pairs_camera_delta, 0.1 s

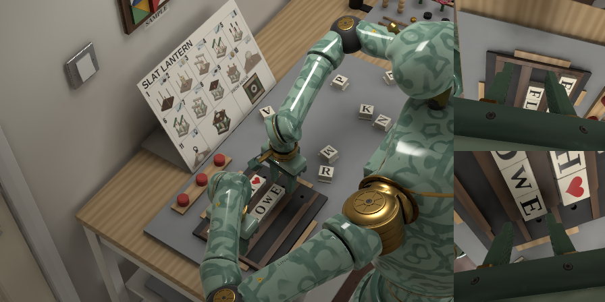R 143 80 1738, 5 64 77, -71 -52 48, 44. L 17 215 1567, 5 64 77, -81 -42 41, 44. Base. Camera 1457, -5 -64 -76

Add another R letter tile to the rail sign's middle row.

R: position x=+42 y=-19 z=+11 rotation rx=+1.2 ry=+14.2 rz=+16.8 | L: position x=+0 y=+0 z=+0
